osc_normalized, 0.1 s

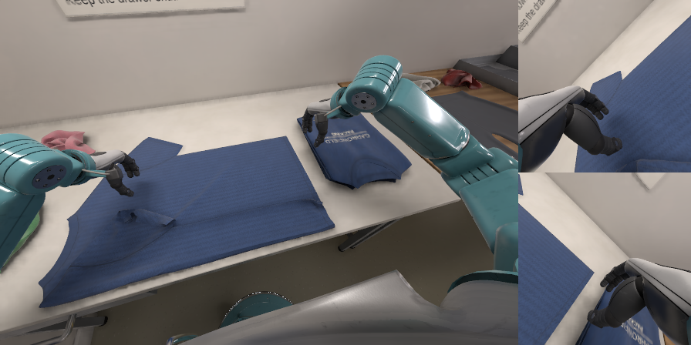R 524 -276 934, 0 -1 -100, 100 0 0, 50, tips 15 14 124, 21 79 126, 4 80 125. L 521 244 890, 0 0 -100, -100 0 0, 51, tips 15 -14 124, 21 -80 125, 4 -79 126. Base. Head -15 52. Camera 177 -20 1273, 59 -16 -79, -26 -97 0

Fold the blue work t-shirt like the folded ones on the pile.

[0.000, 0.000, 0.000, 0.000, 0.000, 0.000, -0.05, 0.000, 0.000, 0.000, 0.000, 0.000, 0.000, 0.000, 0.000, 0.000, 0.000, 0.000, 0.000, 0.000, 0.000, 0.000, -0.04, 0.000, 0.000, 0.000, 0.000, 0.000, 0.000, 0.000, 0.000, 0.000, 0.027, -0.003, 0.000, 0.000, 0.000]
